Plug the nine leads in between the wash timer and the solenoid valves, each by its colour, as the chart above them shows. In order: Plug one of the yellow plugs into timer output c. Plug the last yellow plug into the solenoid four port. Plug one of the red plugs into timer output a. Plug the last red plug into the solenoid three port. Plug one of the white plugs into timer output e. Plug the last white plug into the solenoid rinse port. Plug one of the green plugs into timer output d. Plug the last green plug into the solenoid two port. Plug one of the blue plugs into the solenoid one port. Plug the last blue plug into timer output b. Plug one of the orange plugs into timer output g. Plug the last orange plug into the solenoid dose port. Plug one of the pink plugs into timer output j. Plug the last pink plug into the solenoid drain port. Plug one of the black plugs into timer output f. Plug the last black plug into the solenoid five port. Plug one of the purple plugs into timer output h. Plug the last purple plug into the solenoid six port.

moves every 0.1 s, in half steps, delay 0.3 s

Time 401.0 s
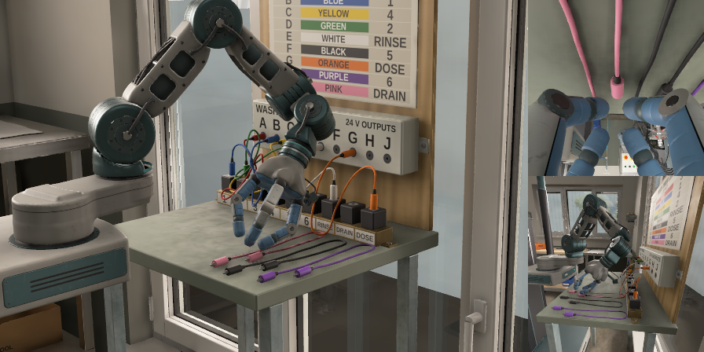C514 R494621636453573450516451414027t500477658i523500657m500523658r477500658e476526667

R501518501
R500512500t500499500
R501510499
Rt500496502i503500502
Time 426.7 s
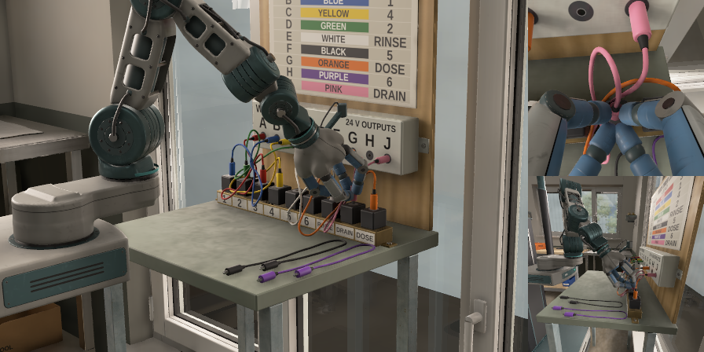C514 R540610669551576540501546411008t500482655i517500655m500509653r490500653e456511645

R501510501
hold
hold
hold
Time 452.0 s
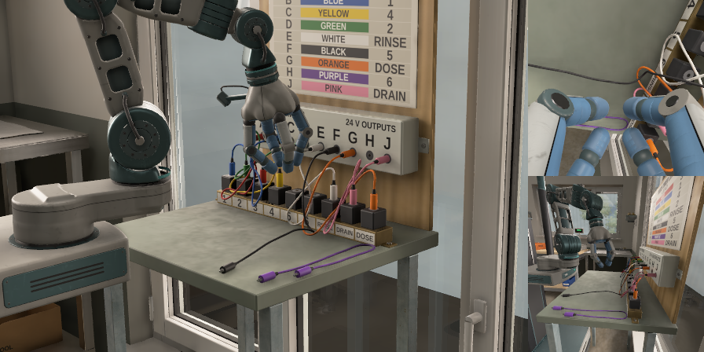C514 R507592656519598507595480523027t500477658i523500658m500523658r477500657e427510638

R453544433463580515500
R454548437461578511500
R456550441458576505500
R459550447453574501500
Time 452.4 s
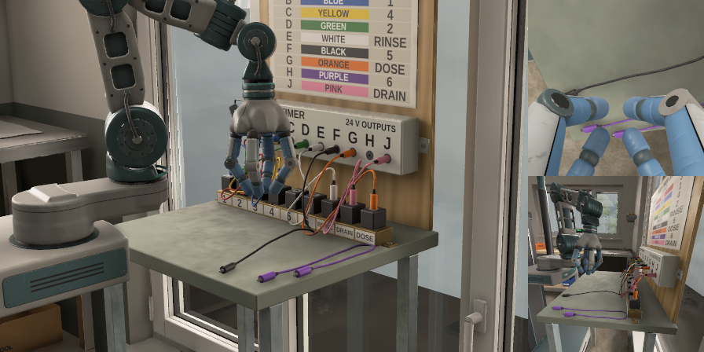C514 R495601638496598482592497461027t500477658i523500658m500523658r477500657e435508644

R464548457450570498500
R471544466452562494500
R477538474457550494500
R484528485468534493500
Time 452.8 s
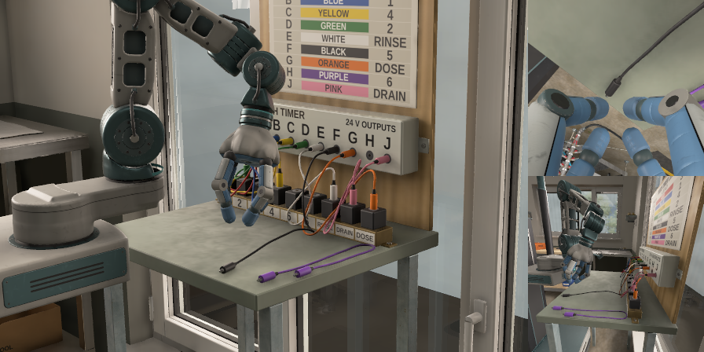C514 R487610627479591463564484425027t500477658i523500658m500523658r477500657e446508649

R491518492480518495500
R496506496491508498500
hold
R500500500
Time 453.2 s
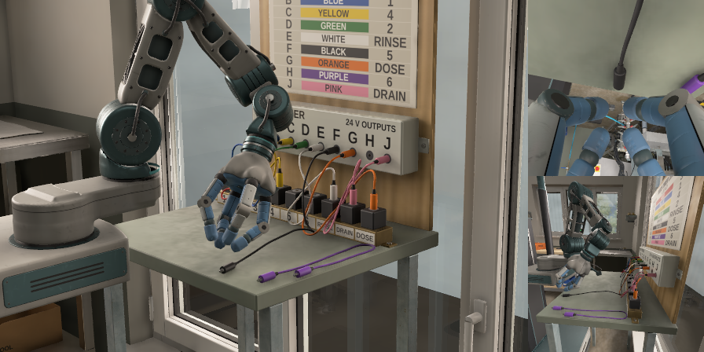C514 R482618621465578448532458415027t500477658i523500658m500523658r477500657e462513656

hold
hold
R502506504497498503500
R505516507492496506500
R509528511484494509500
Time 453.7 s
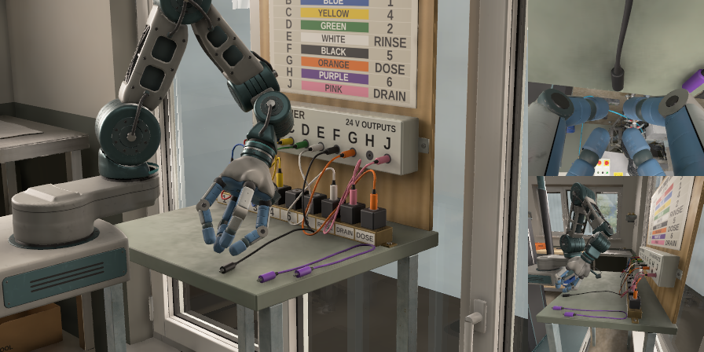C514 R481619621464576446529454416027t500477658i523500658m500523658r477500657e464514657

R512536514481494512500
R509534514484496509500
R505528507490500505500
R500518503496500502500
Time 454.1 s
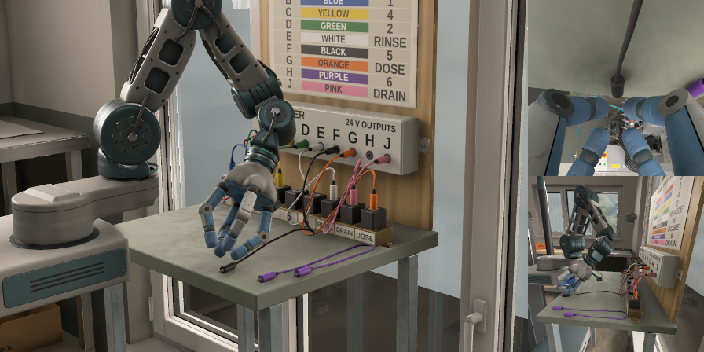C514 R482622622463572441533451419027t500477658i523500658m500523658r477500657e469518661

R500512500
R501512499
R501510499t500497501i503500501
Rt500496502i504500502
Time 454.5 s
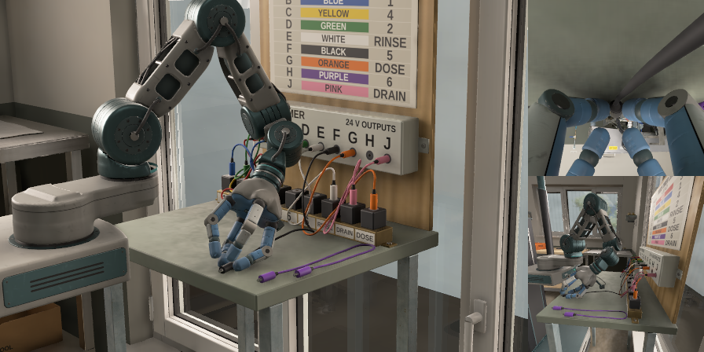C514 R483627623460564435536446424025t500479657i521500657m500523658r477500657e478525668

Rt500495502i505500502
hold
Rt500496502i504500502m500495500r504500500
Rt500497501i503500501
Rm500495500r504500500
Rm500496500r504500500
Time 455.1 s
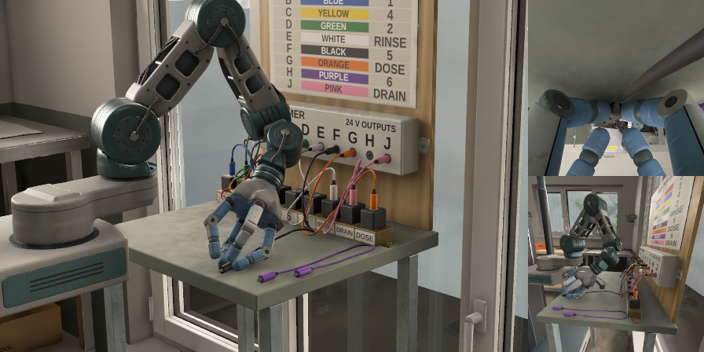C514 R483627623460564435536446424024t500480656i520500656m500523658r477500657e478525668

Rt500502500i496500499m500493497r506500497
Rt500507497i488500495m500486492r513500493
Rt500512494i481500490m500481487r519500488
Rm500485490r515500491
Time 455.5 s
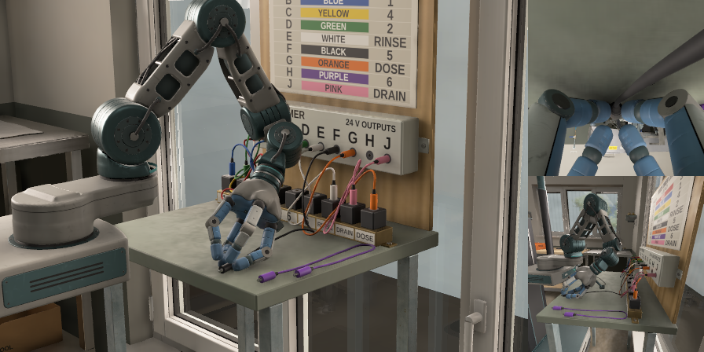C514 R483627623460564435536446424018t500480656i520500656m500517658r483500657e478525668

Rt500510495m500488493r512500493
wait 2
R501502499
R501496499
R500486500503500500500
R500474503507500495500t500508496i486500493m500492495r508500495
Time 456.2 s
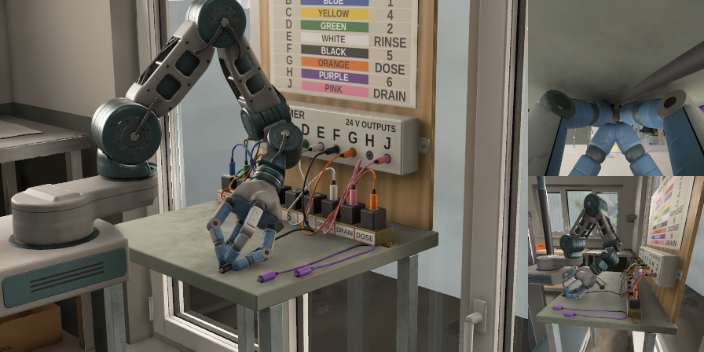C514 R483628623460564435536446424007t500482655i518500655m500509653r490500653e478526668

R503460508515500489500t500503499i492500497m500498499r502500499
R505452518523500486500t500502500i494500498m500501500r500500501
R512448532534500480500t500503499i493500497m500499499r502500499
R517448544541500475500t500506497i490500495m500495497r505500497
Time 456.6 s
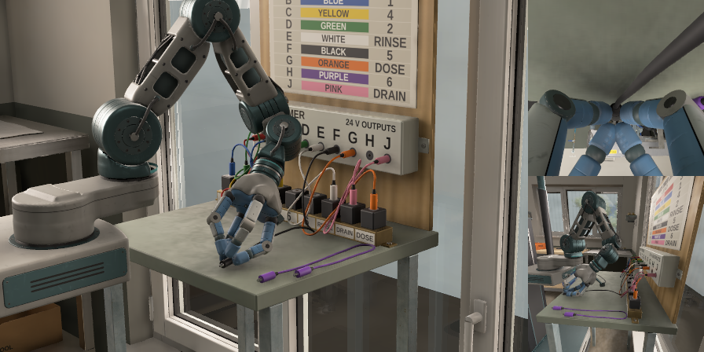C514 R483624624462568437535448422008t500482655i518500655m500509653r489500653e475523666

R520450556547500472500t500507497i488500494m500493496r507500496
R525454565547502472500t500508496i486500493m500491495r509500495
R529460572545502473500t500510495i484500491m500490494r510500494
R531466576542500474500t500511495i482500491m500488493r512500493
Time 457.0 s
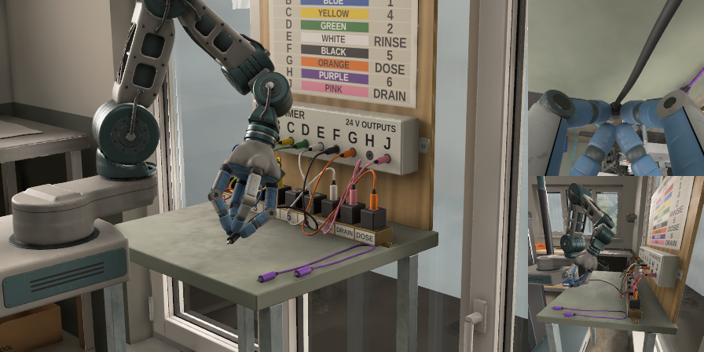C514 R486614632474587457529464411010t500481656i519500656m500510653r489500653e456511658

R531470582541500475500
R533472583541500475500i483500491
R534476585543500476500
R536482586543502476500
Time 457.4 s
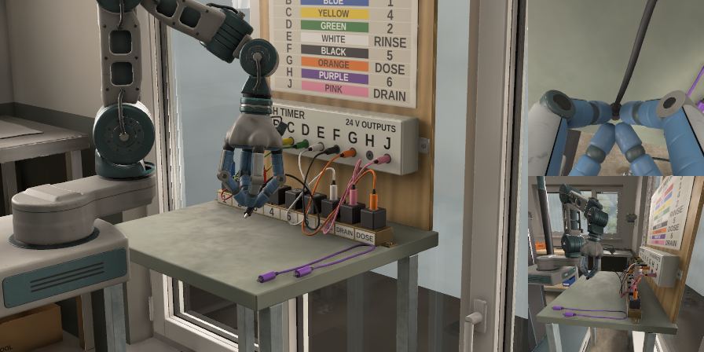C514 R493606648493599487524489404008t500482655i518500655m500509653r490500653e436508652

R536488589543502476500
R536494592544500475500
R536500592544500475500
R537506590541500475500
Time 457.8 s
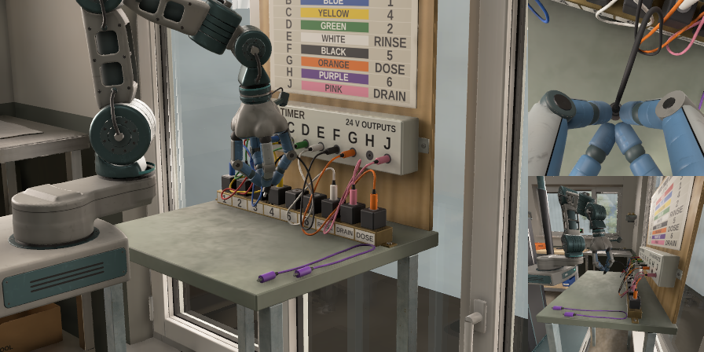C514 R500601667510598515524512404008t500482655i518500656m500509653r490500653e429508652

R536514583536500478500
R531522573533500481500
R526526555525502487500e549502512
R518526537516502491500t500511495i482500490m500488493r512500493e542504516
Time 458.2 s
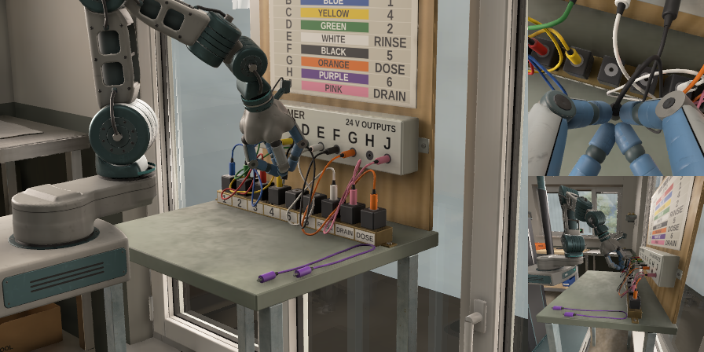C514 R509601688528585544529536411008t500482655i518500656m500509653r490500653e433508652

R508520521e528504511
R503514505504500498500e516504503
Rt500507497i488500494m500494497r507500497
Rt500503499i494500497m500499500r501500500
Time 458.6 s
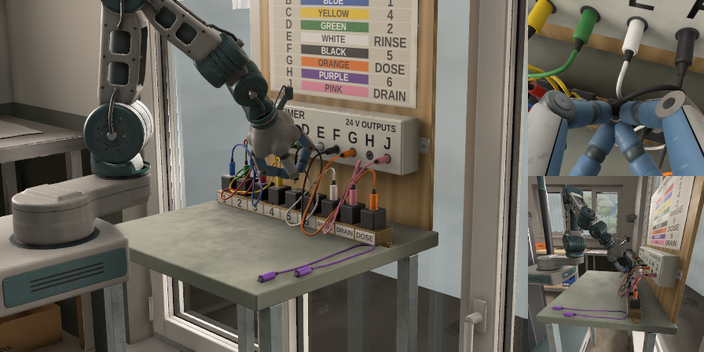C514 R513605697533577554531545416008t500482656i518500656m500509653r490500653e440508654

hold
Rt500504498i493500497
Rr503500499
R500502500t500506498i491500496m500496498r504500498
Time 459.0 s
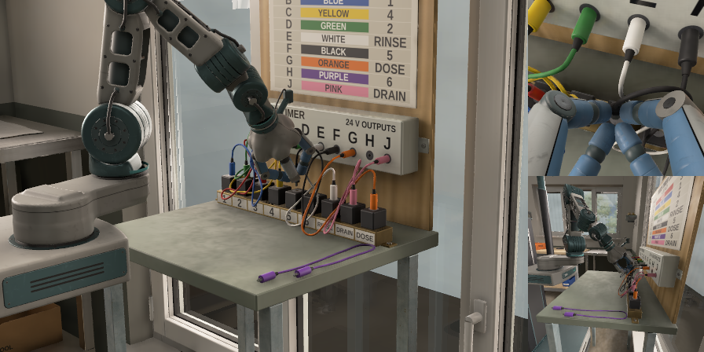C514 R513606697534577555531546417010t500481656i519500656m500510654r488500654e442509654

R501506499r505500498
R501510499
R501510499i490500496m500495498
R501508499e505504507
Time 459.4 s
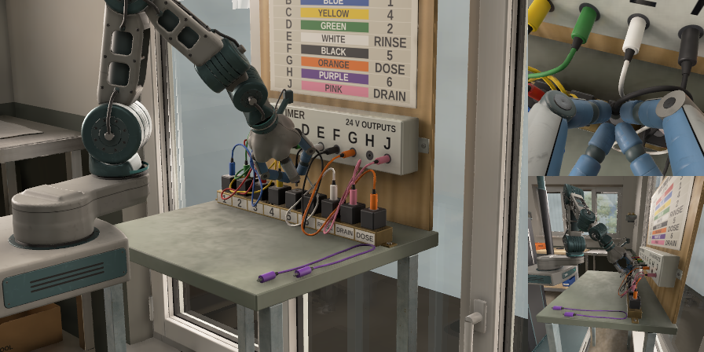C514 R513607697534577555531546417010t500481656i519500656m500510654r488500654e442509654

R501506499e502504510
R500506500
R500506500
R500506500
